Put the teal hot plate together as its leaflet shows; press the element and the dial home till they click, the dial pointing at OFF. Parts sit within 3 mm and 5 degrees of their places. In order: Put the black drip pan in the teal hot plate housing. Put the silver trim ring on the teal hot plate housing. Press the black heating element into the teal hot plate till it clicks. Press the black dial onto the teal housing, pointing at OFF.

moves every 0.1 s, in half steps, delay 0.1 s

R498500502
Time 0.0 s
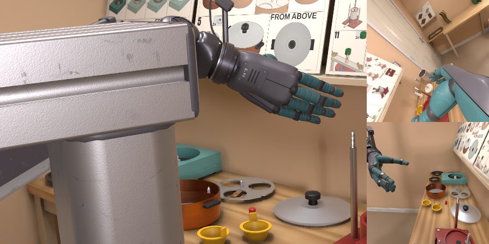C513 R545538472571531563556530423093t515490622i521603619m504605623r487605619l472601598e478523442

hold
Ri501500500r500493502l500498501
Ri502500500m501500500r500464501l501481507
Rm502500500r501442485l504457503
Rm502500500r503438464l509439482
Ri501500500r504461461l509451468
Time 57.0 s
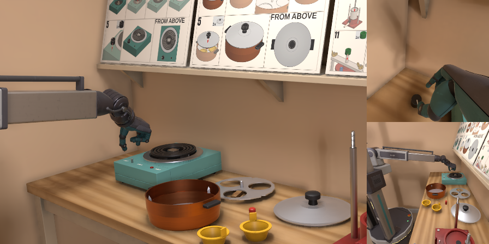C513 R448615688475591533573495569017t516521621i516570623m506536585r491531577l482532569e426567629

R488522514493496505500r500500501l500500502
R495506505
hold
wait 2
R500510500
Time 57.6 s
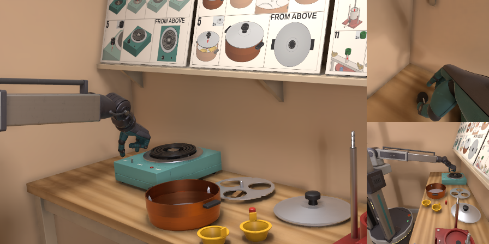C513 R446619690471591529571500571025t515518622i515578623m506536587r491531579l482532570e428571634

R502520500
R500524502
R497524506
R493522507
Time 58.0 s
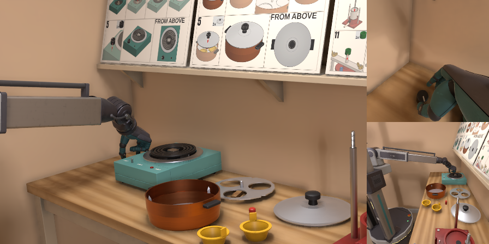C513 R446623690471591529571500571025t515518622i515578623m506536587r491531579l482532570e428574634

R493516505
R495508503
hold
hold
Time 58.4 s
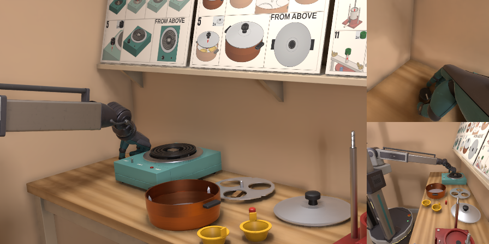C513 R446626691471591529571500571025t515518622i515578623m506536587r491531579l482532570e427577635

hold
R498502502t500504500i500496500
Rt500506500i500494500
R498502500i500495500
R498502500t500504500i500496500
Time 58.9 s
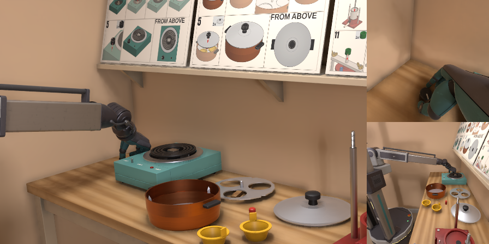C513 R446627691471591529571500571018t515522622i515573623m506536587r491531579l482532570e427577635

Rt500504500i500496500
Rt500504500i500496500
Rt500504500i500496500
Rt500501500i500499500
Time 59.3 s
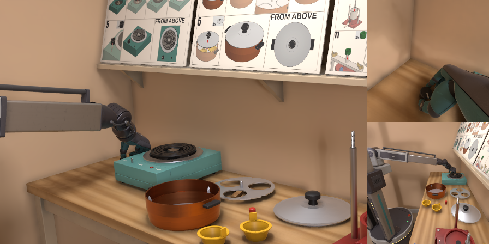C513 R446627691471591529571500571013t515525622i515570623m506536587r491531579l482532570e427578635

Rt500507498i501493499m500500498r500499498l501500499
Rt501514495i502486497m500498496r500499496l501499497
Rt501519494i502481496m500498496l502499496
Rm500498496r500499496l502499496
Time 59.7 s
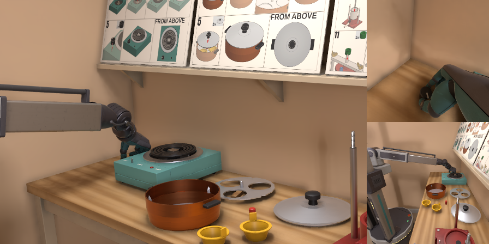C513 R446627691471591529571500571010t515527622i515568623m506535585r491531577l482531568e427578635

R498496502m500498496r500499496l502500496
R498480502t502518494m500498496r500499496l501499496
R498464502i503483496m500499496r500499496l501499496
R498454500m500499496r500499496l501499496
